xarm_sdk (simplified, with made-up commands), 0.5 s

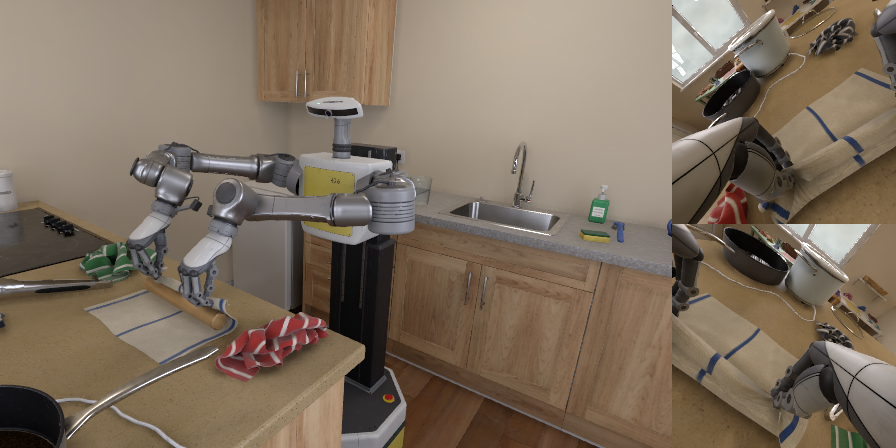R 693 -102 980, -12 0 -99, 99 0 -12, 0, tips 18 46 135, 27 56 136, 6 53 135, -11 51 132. L 697 109 981, -12 1 -99, -99 0 12, 0, tips 18 -45 133, 24 -60 135, 7 -60 135, -11 -55 132. Base. Camera 1168 821 1400, -77 -57 -28, -61 79 4
right.set_servo_cartesian([692.6, -101.9, 979.9, -173.2, -0.1, 90.1])
right.set_gripper_position(0)
right.move_thumb(17.8, 46.4, 134.6)
right.move_index(26.7, 56.0, 136.3)
right.move_middle(5.8, 52.9, 134.8)
right.move_ring(-11.0, 51.0, 131.6)
left.set_servo_cartesian([696.7, 109.1, 980.7, 172.9, 0.3, -90.1])
left.set_gripper_position(0)
left.move_thumb(17.7, -44.6, 132.6)
left.move_index(24.0, -59.5, 134.9)
left.move_middle(7.0, -59.7, 134.8)
left.move_ring(-11.1, -54.9, 131.8)
base.move(0.0, 0.0, 0.0)

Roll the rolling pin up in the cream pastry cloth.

right.set_servo_cartesian([714.2, -101.7, 976.4, -171.3, 0.0, 90.0])
right.move_thumb(22.8, 86.4, 111.6)
right.move_index(18.1, 29.8, 123.6)
right.move_middle(5.5, 42.8, 129.3)
right.move_ring(-11.0, 50.9, 131.6)
left.set_servo_cartesian([717.1, 108.8, 976.4, 171.1, 0.3, -90.2])
left.move_thumb(17.7, -52.8, 129.5)
left.move_index(23.1, -52.7, 132.4)
left.move_middle(6.7, -55.8, 133.0)
left.move_ring(-11.1, -55.2, 131.8)
